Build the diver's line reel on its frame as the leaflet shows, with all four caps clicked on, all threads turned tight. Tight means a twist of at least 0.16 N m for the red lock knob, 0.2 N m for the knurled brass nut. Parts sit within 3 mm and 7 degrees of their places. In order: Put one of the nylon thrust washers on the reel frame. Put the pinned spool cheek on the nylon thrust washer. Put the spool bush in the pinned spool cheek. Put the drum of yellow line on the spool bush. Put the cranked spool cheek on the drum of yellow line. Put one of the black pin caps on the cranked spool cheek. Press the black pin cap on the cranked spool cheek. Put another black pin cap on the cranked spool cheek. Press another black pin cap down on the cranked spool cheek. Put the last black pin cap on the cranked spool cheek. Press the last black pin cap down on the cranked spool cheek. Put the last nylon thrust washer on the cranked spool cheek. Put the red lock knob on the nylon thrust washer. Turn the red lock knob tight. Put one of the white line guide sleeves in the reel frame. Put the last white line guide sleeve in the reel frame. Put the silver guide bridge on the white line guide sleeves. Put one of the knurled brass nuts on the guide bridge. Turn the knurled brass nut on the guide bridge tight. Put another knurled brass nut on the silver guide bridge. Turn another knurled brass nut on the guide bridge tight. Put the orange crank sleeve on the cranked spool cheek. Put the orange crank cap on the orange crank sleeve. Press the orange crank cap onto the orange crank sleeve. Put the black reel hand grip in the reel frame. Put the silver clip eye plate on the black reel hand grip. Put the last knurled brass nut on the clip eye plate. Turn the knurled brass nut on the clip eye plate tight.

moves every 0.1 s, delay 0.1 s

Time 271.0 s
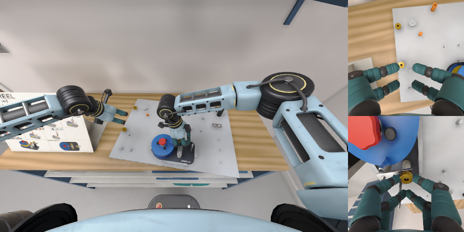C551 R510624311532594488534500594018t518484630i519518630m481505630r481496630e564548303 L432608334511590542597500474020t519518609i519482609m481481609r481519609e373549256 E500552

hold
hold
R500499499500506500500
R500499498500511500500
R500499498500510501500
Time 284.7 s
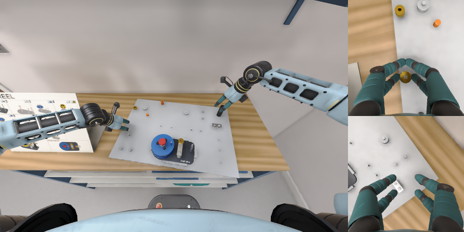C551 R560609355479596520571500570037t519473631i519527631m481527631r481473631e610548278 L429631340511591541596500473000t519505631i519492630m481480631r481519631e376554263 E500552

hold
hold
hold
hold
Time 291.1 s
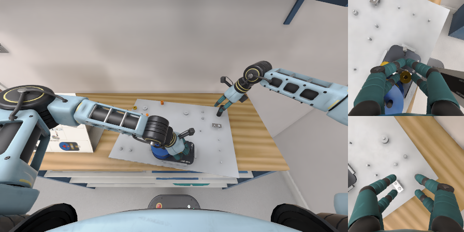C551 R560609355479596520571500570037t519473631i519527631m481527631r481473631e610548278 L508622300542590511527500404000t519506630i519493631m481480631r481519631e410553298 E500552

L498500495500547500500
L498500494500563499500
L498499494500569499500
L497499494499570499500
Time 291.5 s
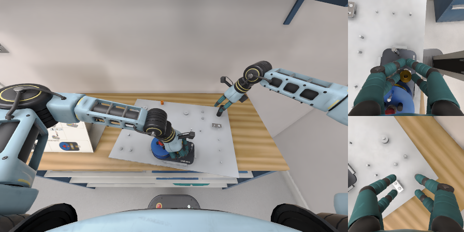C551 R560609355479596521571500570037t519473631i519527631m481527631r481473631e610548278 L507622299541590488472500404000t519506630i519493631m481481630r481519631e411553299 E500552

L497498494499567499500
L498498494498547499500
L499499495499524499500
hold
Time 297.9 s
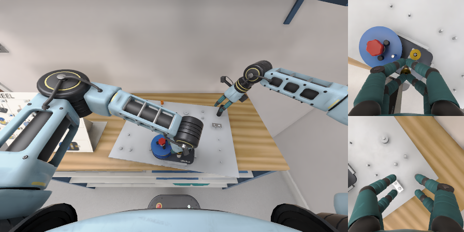C551 R560608355479596521571500570037t519473631i519527631m481527631r481473631e610548278 L504619303498596526600500507000t519505630i519493630m481495630r481507630e433546304 E500552

L506504498500571500500r500498499e477490496
L505504496500570500500
L504504495500570500500t500498499
L503503494500570499500
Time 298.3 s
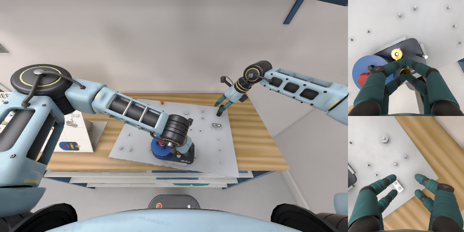C551 R560608355479596521571500570037t519473631i519527631m481527631r481473631e610548278 L507620302518597518570500429000t519505630i519493630m481495629r481507629e425543302 E500552

L502503493500570499500
L501503493500570499500
L499503492500570499500
L498503493499571499500i500503499r500498500
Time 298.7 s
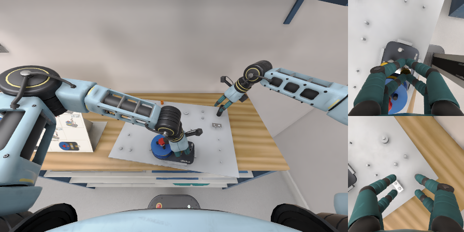C551 R560608355479596521571500570037t519473631i519527631m481527631r481473631e610548278 L508620299525597498491500400000t519506630i519493630m481495629r481508629e420544302 E500552

L497503493499570499500e507511503
L497503494499553499500m500501500r500498500
L498503496499530498500
hold
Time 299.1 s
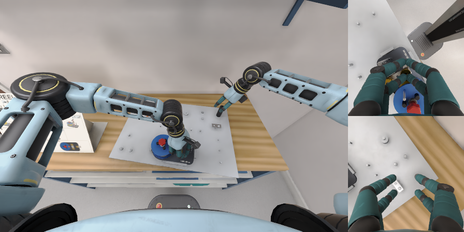C551 R560610355479596521571500570037t519473631i519527631m481527631r481473631e610549278 L507621297519597482431500428000t519506630i519492631m481495629r481508630e423548302 E500551

hold
hold
L501499502500476500500
L502495504500451500500
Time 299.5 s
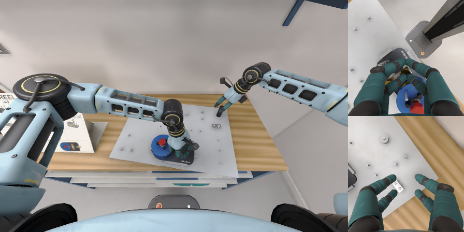C551 R560610355479596521571500570037t519473631i519527631m481527631r481473631e610549278 L507621297520597483434500425000t519506630i519492631m481495630r481508630e422548302 E500552

L502494505500434499500i500504498
L501495505500430499500m500502499
L499497505500430499500
L498498505501430499500
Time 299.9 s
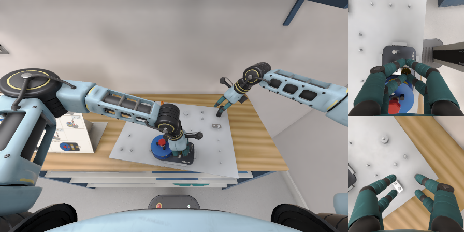C551 R560610355479596520571501570037t519473631i519527631m481527631r481473631e610549278 L508620299526597500500500400000t519506630i519493630m481494630r481508630e420545301 E500552

L496499505501430499500m500503499
L495500505501430500500t500499499i500503499e520498504
L494500504500430500500r500497499e523501505
L494500502500429500500e526503505
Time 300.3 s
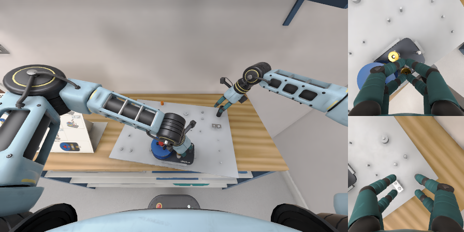C551 R560610355479596520571500570037t519473631i519527631m481527631r481473631e610548278 L506619302517596520576500435000t519506630i519493630m481495630r481508630e424543302 E500552

L493499500501429500500e528504504
L492500499501430500500e527507503
L492499498501430500500e525509502
L493499496500430500500e520512502
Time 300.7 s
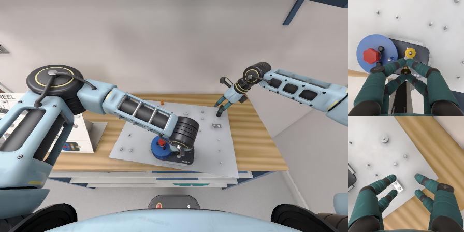C551 R560610355479596520571500570037t519473631i519527631m481527631r481473631e610549278 L503619303496597526599500516000t519506630i519493630m481494630r481508630e433544303 E500552

L494499494500430500500
L494500493500430500500t500498500i500503499
L495501493500430501500
L496500492500430501500
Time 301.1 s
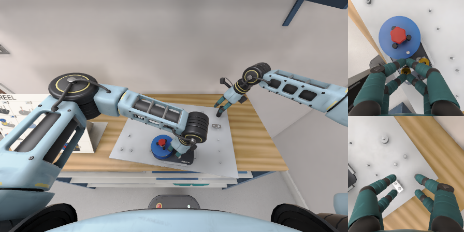C551 R560610355479596521571500570037t519473631i519527631m481527631r481473631e610549278 L501620301476597511542500591000t519506631i519493630m481494630r481508630e439550304 E500552

L498500492500430501500
L500500492501430500500t500498499
L501501493501430500500
L502503494500438500500i500504498m500504499
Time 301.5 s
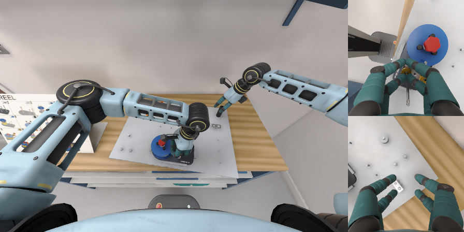C551 R560610355479596521571500570037t519473631i519527631m481527631r481473631e610549278 L501620298475596492468500595000t519506631i519493631m481494630r481508630e439554304 E500552

L500506497500479500500t500498499
L498507501500524500500
L497505504500557500500r500496499
L497504505500568500500
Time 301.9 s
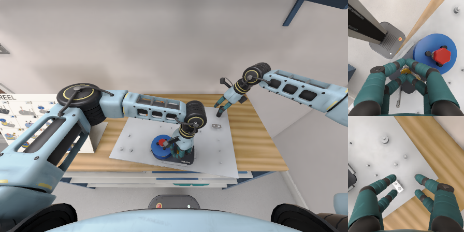C551 R560610355479596521571500570037t519473631i519527631m481527631r481473631e610549278 L501621298477596488453500588000t519506630i519493630m481495630r481508630e438556304 E500552

L498504506500571500500
L500503506500571501500m500502499r500497499
L502503506500571501500
L503503505500571501500
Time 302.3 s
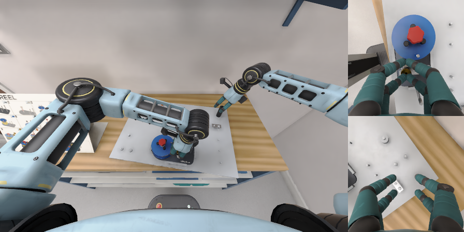C551 R560610355479596521571500570037t519473631i519527631m481527631r481473631e610549278 L501621301476597510535499593000t519506630i519493630m481495630r481508630e440552304 E500552

R499499499 L504503504500572501500
L505503503500572501500
L505503502500571501500i500503499e481487499
L506503500501571500500e478487498
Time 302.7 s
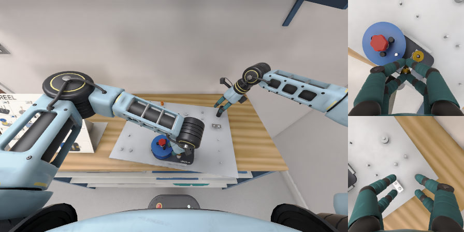C551 R560610355479596521571500570037t519473631i519527631m481527631r481473631e610549278 L503622303494597525597500523000t519506630i519493630m481495630r481507630e435547304 E500552

L505503499501571500500
L505503497501571500500m500502499
L505503496500571500500
L504503495500572500500r500498499
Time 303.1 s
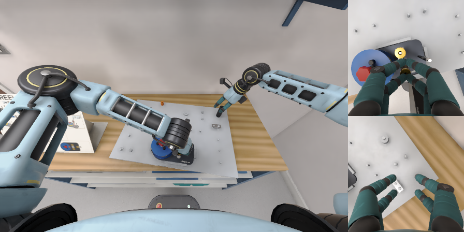C551 R560611355479596521571500570037t519473631i519527631m481527631r481473631e610549278 L506622302513597523587500450000t519506630i519493630m481495629r481507629e429544303 E500552

L503503494500572499500
L501503493501571499500r500499500
L500503493501571499500
L499503493500571499500
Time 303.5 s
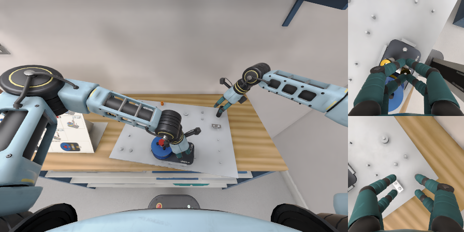C551 R560611355479596521571500570037t519473631i519527631m481527631r481473631e610549278 L508622300526597504518500402000t519506630i519493630m481495629r481508629e422543302 E500552

L497503493500571499500m500501500
L496503494499567499500
L497503495500548499500
hold
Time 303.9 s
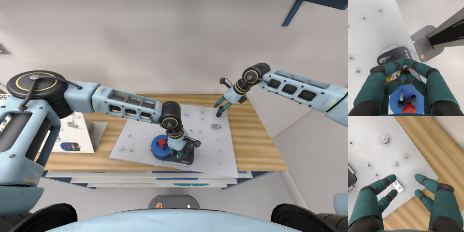C551 R560610355479596521571500570037t519473631i519527631m481527631r481473631e610549278 L507622297520597484439500421000t519506630i519493630m481495629r481508629e422546302 E500552

L499503499500508499500
hold
hold
L501498502500477499500
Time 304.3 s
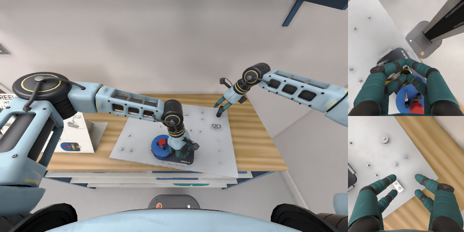C551 R560610355479596521571500570037t519473631i519527631m481527631r481473631e610549278 L507622297519596481430500429000t519506630i519493630m481495629r481508629e423548303 E500552

L502494504501453499500e493487497
L502494505501435499500m500502499e491480496
L500495505501431499500
L499498504500430499500m500503499
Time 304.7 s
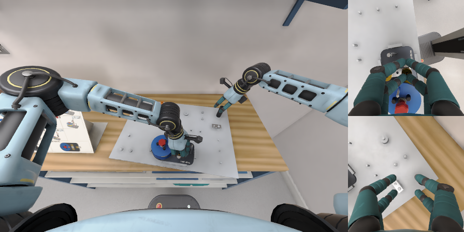C551 R560610355479596520571501570037t519473631i519527631m481527631r481473631e610549277 L508620299526596498489501401000t519506630i519493630m481494630r481508630e421541301 E500552

L498499505500430499500r500497499
L497500505500430499500
L495499505500430500500
L494499504500430500500
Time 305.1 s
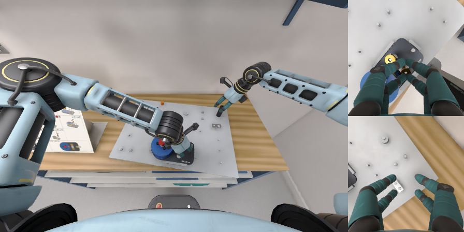C551 R560610355479596520571500570037t519473631i519527631m481527631r481473631e610549278 L507620301521596516560500420000t519506630i519493630m481494630r481508630e423539301 E500552

L493499502501429500500
L493500500501429500500e528504504
L492500499501429500500
L493499498501430500500
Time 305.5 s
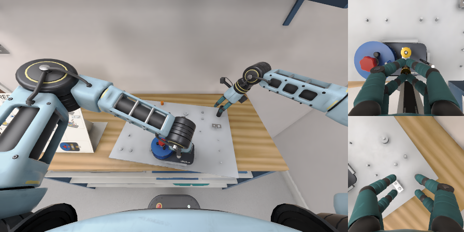C551 R560610355479596521571500570037t519473631i519527631m481527631r481473631e610549278 L504620303499597526600500505000t519506630i519493630m481494630r481508630e434541303 E500552

L493499496501430500500m500503499
L493500495500430500500r500497499
L494500494500430500500
L495500493500430500500
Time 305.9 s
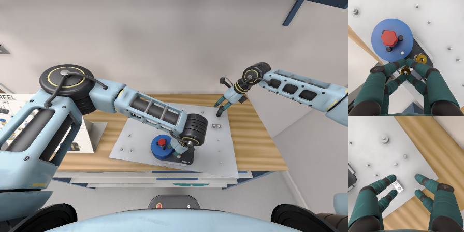C551 R560610355479596521571500570037t519473631i519527631m481527631r481473631e610549278 L501620301479597516560500580000t519506630i519493630m481494630r481508630e440545304 E500552

L496499492500430500500
L498500491500430500500e502507500
L500500492500431500500i500504498e496508501
L501502493500431500500e491509501
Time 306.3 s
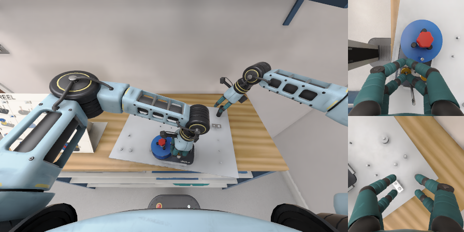C551 R560610355479596521571500570037t519473631i519527631m481527631r481473631e610548278 L500619299474597497489500599000t519506630i519493630m481494630r481508630e440547304 E500552

L502503494500438500500m500504499
L499507497500478500500i500504499
L498506501500524500500
L497505504500557500500r500496499
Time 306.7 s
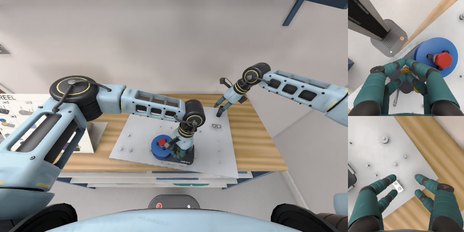C551 R560610355479596520571500570037t519473631i519527631m481527631r481473631e610549278 L501621297479596484439500579000t519506630i519493630m481495630r481508630e438551304 E500552

L498503505500568500500m500503499
L499503506500571501500r500496499
L500503506500571501500
L502503506500571501500
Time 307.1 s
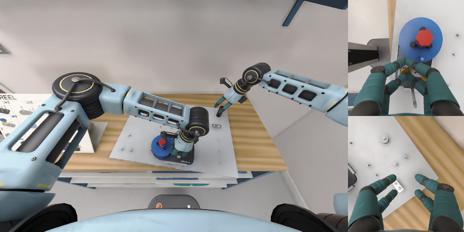C551 R560610355479596521571500570037t519473631i519527631m481527631r481473631e610549278 L501622300475597507525500597000t519506630i519493631m481495630r481508630e441548304 E500552

L503503505500571501500
L504503504500571501500i500503498r500497499
L504503503500572501500m500502499
L505503501500572500500e482489498
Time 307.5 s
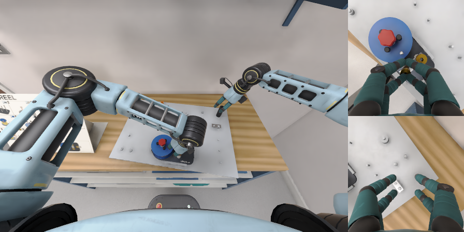C551 R560610355479596521571501570037t519473631i519527631m481527631r481473631e610549278 L503622303489597523590500543000t519506630i519493630m481495630r481508630e438544304 E500552

L505503500501571500500e480489497
L505503499501571500500e476491497
L505503497501571500500e475495497
L504503496501572500500r500498500e477496496
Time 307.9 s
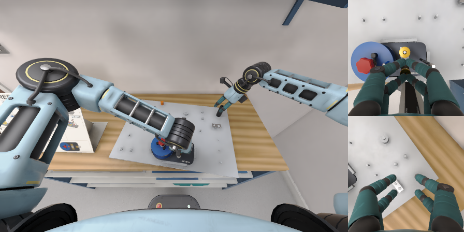C551 R560610355479596521571500570037t519473631i519527631m481527631r481473631e610549278 L506622303511597524591500460000t519506630i519493630m481495629r481508630e430540303 E500552

L504503495501572500500
L502503494501571500500
L501503494500571500500
L500503493500571499500m500502499
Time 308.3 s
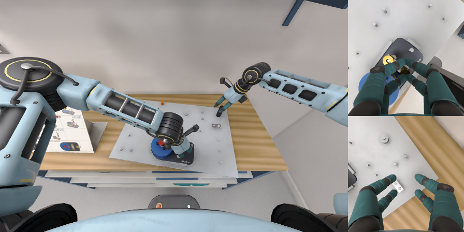C551 R560610355479596521571500570037t519473631i519527631m481527631r481473631e610549278 L507622300525597507528500404000t519506630i519493630m481495629r481508630e423539302 E500552

L499503493500571499500r500498499
L497503493500571499500
L496503494500567499500
L497503495500548499500m500501500
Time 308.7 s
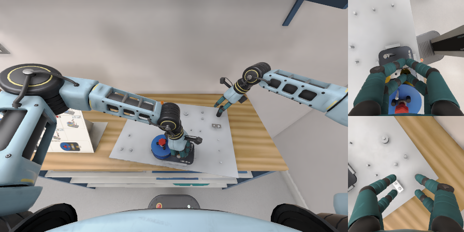C551 R560610355479596521571500570037t519473631i519527631m481527631r481473631e610549278 L507622298523597488455500411000t519506630i519493630m481495629r481508629e422543302 E500552

hold
hold
Lm500501500
hold
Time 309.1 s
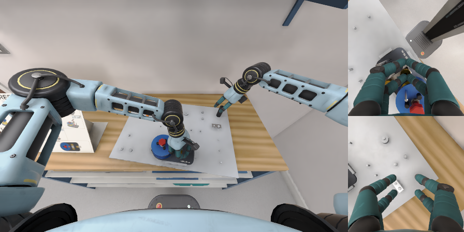C551 R560610355479596521571500570037t519473631i519527631m481527631r481473631e610549278 L507622297519597482430500429000t519506630i519493630m481495629r481509629e424545302 E500552

L500502500500497499500
L501498502500477499500
L502494504500454499500e494486497
L502494505500438499500e495479496
L500495505500432499500e500478496
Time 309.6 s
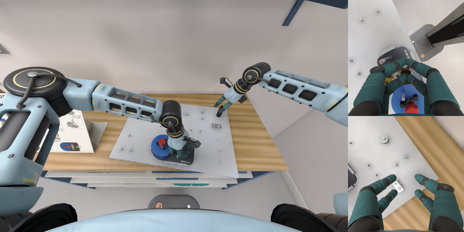C551 R560610355479596520571501570037t519473631i519527631m481527631r481473631e610549278 L507621298524596489459500409000t519506630i519493630m481495630r481508630e422541301 E500552

L499498504500430500500m500502499e505483498
L498498505500430500500e512488500
L497499505501430500500i500504499e515494503
L495500505501430499500e520498503
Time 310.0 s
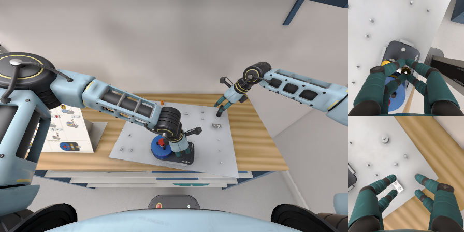C551 R560610355479596521571500570037t519473631i519527631m481527631r481473631e610548278 L507620301524597510541500409000t519506630i519493630m481495630r481508630e425536301 E500552

L494500504501429499500m500503499
L493500502501429500500
L493499500501429500500r500497499
L493499499501430500500
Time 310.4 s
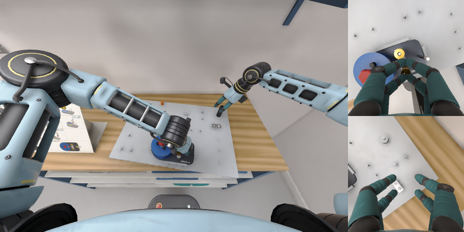C551 R560610355479596520571500570037t519473631i519527631m481527631r481473631e610549278 L505620303510596524593500463000t519506630i519493631m481495630r481508630e431536302 E500552

L492499498500430500500e524507502
L492500496500430500500
L493500495500430500500
L494500493501430500500
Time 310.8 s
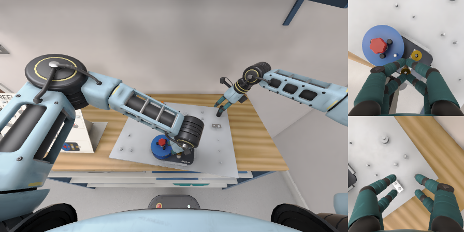C551 R560610355479596521571500570037t519473631i519527631m481527631r481473631e610549278 L502620303488597523588500547000t519506630i519493631m481495630r481508630e439539303 E500552

L496499493500430500500r500496499
L497499492500430500500
L498500492500430500500
L499500492500430500500
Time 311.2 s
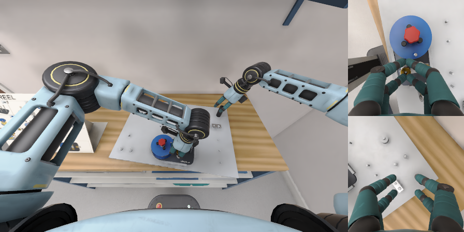C551 R560610355479596521571500570037t519473631i519527631m481527631r481473631e610549278 L500620300474597503511500599000t519506630i519493631m481495630r481508630e442544303 E500552

L501502492500430500500e492507501
L502504494500438500500e490505501
L500506497500479500500i500503498
L497507501500524500500
